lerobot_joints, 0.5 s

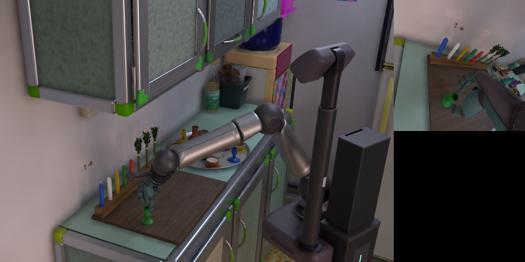R joints -72 36 4 69 -41 75 96, 322 522 85, 0 0 -100, 98 -17 0, 39, tips 15 20 124, 24 74 125, 6 74 125, -10 40 66, -22 39 60. Torso joints 549. Base. Camera -867 1236 976, 72 -55 -41, -60 -80 3
{"j1.pos": -71.9, "j2.pos": 36.4, "j3.pos": 4.1, "j4.pos": 69.2, "j5.pos": -41.0, "j6.pos": 75.1, "j7.pos": 96.4, "grip.pos": 41, "thumb_x.pos": 15.1, "thumb_y.pos": 19.8, "thumb_z.pos": 124.4, "index_x.pos": 23.7, "index_y.pos": 73.6, "index_z.pos": 124.9, "middle_x.pos": 6.0, "middle_y.pos": 74.0, "middle_z.pos": 124.9, "ring_x.pos": -9.8, "ring_y.pos": 39.9, "ring_z.pos": 66.1, "little_x.pos": -21.6, "little_y.pos": 39.1, "little_z.pos": 59.7, "t1.pos": 549.4, "forward.pos": 0.0, "left.pos": 0.0, "turn_left.pos": 0.0}

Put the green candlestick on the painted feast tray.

{"j1.pos": -72.0, "j2.pos": 37.5, "j3.pos": 3.7, "j4.pos": 71.1, "j5.pos": -41.5, "j6.pos": 72.7, "j7.pos": 98.3, "grip.pos": 19, "thumb_x.pos": 15.2, "thumb_y.pos": 31.8, "thumb_z.pos": 124.5, "index_x.pos": 23.8, "index_y.pos": 62.3, "index_z.pos": 125.1, "middle_x.pos": 6.0, "middle_y.pos": 61.8, "middle_z.pos": 125.1, "ring_x.pos": -9.9, "ring_y.pos": 40.1, "ring_z.pos": 65.5, "little_x.pos": -21.4, "little_y.pos": 39.1, "little_z.pos": 59.8, "t1.pos": 549.4, "forward.pos": 0.0, "left.pos": 0.0, "turn_left.pos": 0.0}
